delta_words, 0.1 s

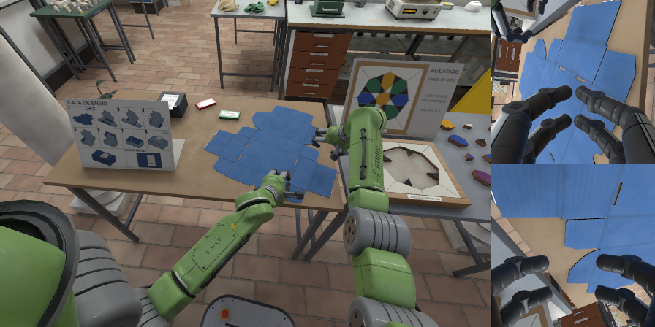R 313 605 569, -7 88 48, -92 -24 32, 45, tips 18 -30 131, 18 30 130, -18 30 130, -18 -30 130. L 125 596 396, 42 59 69, 1 76 -65, 3, tips 18 9 146, 18 -9 147, -18 -9 147, -18 9 147. Base. Camera 693, 0 78 62, 100 0 0

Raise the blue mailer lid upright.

R right 3 down 4 away 4 tipaway 0 open 1i500500499m500500499r500500499 L right 3 down 3 away 4 tipaway 0 open 1t500500500i500500500m500500500r500500501 B544482549
